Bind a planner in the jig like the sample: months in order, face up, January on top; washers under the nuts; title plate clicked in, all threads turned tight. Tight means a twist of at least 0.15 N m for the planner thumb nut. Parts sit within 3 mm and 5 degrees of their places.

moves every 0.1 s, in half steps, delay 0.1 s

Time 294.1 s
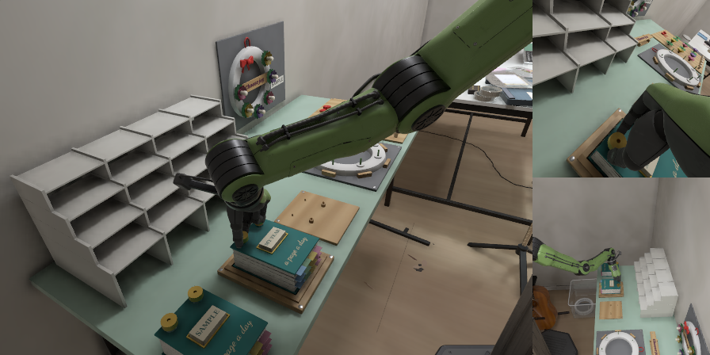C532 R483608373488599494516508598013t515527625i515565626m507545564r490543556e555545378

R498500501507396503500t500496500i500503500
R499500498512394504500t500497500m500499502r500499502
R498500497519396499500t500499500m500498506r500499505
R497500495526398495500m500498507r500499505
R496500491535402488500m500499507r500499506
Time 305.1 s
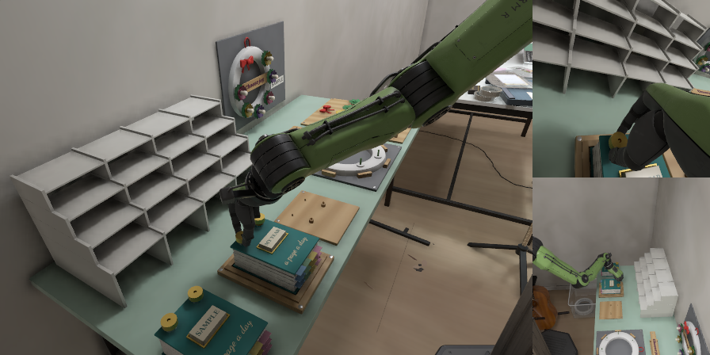C532 R483608373491599491472506596009t514530624i515564625m506544566r490541558e559548384

R503498498497580499500
R502498499500562500500t502515496m500501499r500501499
R502498499500534500500
R502498499500512500500
R500498500
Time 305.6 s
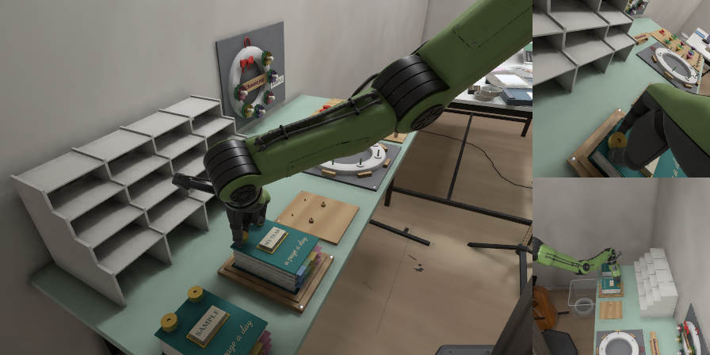C532 R483608373488599495528508596010t515529625i515564625m506545563r490543556e551542373

hold
R500498500500498500500t501511497i501491498
R500498500500492500500t500504499i500497499
R502498499500480500500t500499500i500501500
R500498500501446502500t500498500i500502500
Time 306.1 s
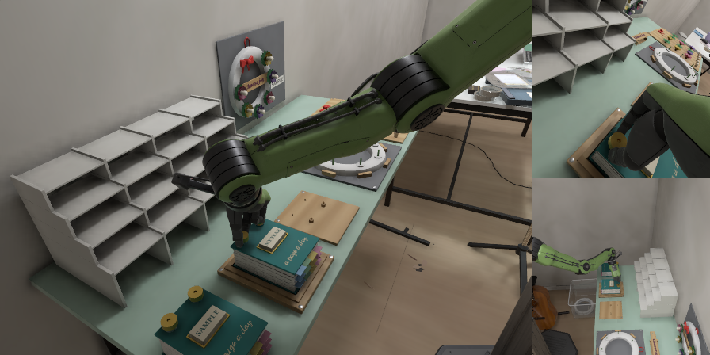C532 R483608373489599494521508597011t515528625i515565625m506545563r490543556e552544374

R500500500503412501500t500497500i500503500
R500500500507396503500t500497500
R497500499512394504500i500502500
R496500498519396499500t500498500m500499504r500499504
R496500493526400495500m500498507r500499505
